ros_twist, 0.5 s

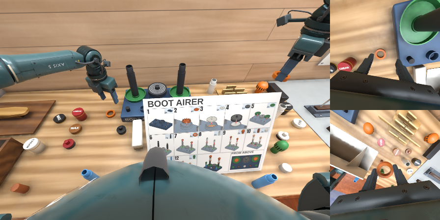R 454 -414 282, 0 0 -100, 71 -71 0, 44. L 560 229 100, 3 -1 -100, -41 -91 -1, 62. Base. Head -3 49. Camera 107 -5 530, 65 -4 -76, -6 -100 0

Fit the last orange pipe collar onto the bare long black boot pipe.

right_twist: {linear: {x: 0.163, y: 0.173, z: 0.026}, angular: {x: 0.00, y: 0.00, z: -0.22}}
right_gripper: {position: 0.039}
left_twist: {linear: {x: -0.026, y: 0.040, z: -0.093}, angular: {x: 0.03, y: 0.05, z: 0.06}}
left_gripper: {position: 0.062}
cmd_vel: {linear: {x: 0.000, y: 0.000}, angular: {z: 0.000}}
head: {pan: 0.00, tilt: 0.00}
